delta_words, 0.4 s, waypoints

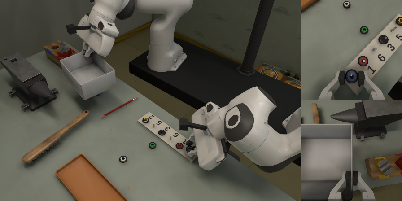R -245 558 839, -48 80 -36, -60 0 80, 3. L 123 687 500, -63 78 -1, -1 0 100, 25. Camera 729, 0 69 72, 100 0 0

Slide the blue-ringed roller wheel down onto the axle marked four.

R down 1 near 1 tipaway 0 close 3 L left 2 down 8 tipaway 0 close 24
